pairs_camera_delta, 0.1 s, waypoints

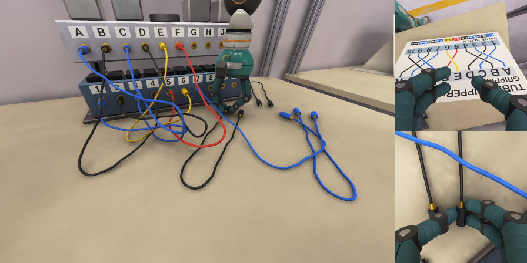R 86 -67 401, 0 82 58, -88 -28 39, 8, tips 0 -13 143, 12 13 145, -12 13 145. L -480 -78 -174, -1 82 57, -100 2 -4, 27, tips 0 22 146, 12 -21 147, -12 -21 147. Base. Head -20 35. Camera 197, 0 -81 -58

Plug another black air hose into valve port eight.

R: position x=+0 y=-12 z=-8 rotation rx=+0.1 ry=+0.6 rz=+0.2 grip=-8 thumb thumb_x=+0 thumb_y=+12 thumb_z=-6 index index_x=+0 index_y=-11 index_z=-4 middle middle_x=+0 middle_y=-10 middle_z=-3 | L: position x=+0 y=+0 z=-1 rotation rx=+0.1 ry=+0.0 rz=+0.0 grip=-1 thumb thumb_x=+0 thumb_y=-1 thumb_z=+0 index index_x=+0 index_y=+1 index_z=+0 middle middle_x=+0 middle_y=+0 middle_z=+0 | base forward=+0 left=+0 turn_left=+0.0
